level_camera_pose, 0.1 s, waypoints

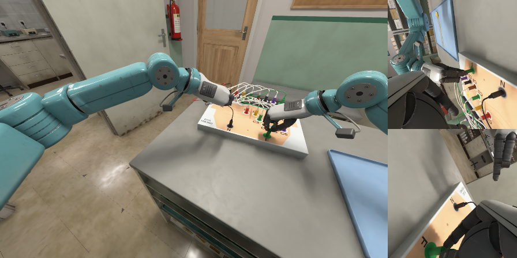R 275 316 340, 11 95 28, -92 0 39, 0, tips 14 36 124, 16 54 126, 7 44 66. L 96 227 386, 42 56 72, -86 0 50, 8, tips 15 -30 124, 15 -63 126, 7 -43 74. Base. Head 0 43. Camera 389, 0 68 73, 100 0 0
R569579335511595528408500539000t500500500i500500500m500500500 L524557347542556572414500550008t500500500i500500500m500500500 B500500500 E500500

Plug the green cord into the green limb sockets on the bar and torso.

R569572334511595528408500539009t500493500i499509500 L514557337527577558407505537008i501499500 E501500
